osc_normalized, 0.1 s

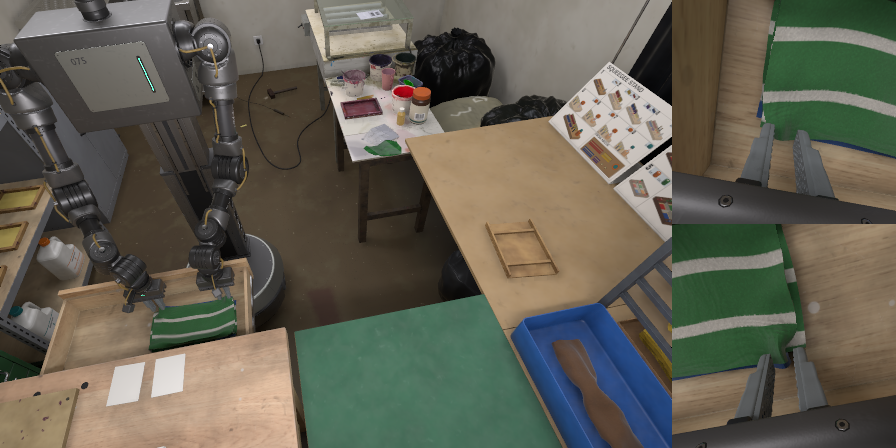R 459 -118 765, 8 0 -100, -3 -100 0, 20. L 467 105 766, 8 0 -100, -3 -100 0, 20. Base. Camera 1137 399 1864, -63 10 -77, 21 98 -4

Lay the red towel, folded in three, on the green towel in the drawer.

[-0.004, -0.010, 0.008, 0.000, 0.000, 0.000, 0.45, 0.002, 0.012, 0.003, 0.000, 0.000, 0.000, 0.46, 0.000, 0.000, 0.000]
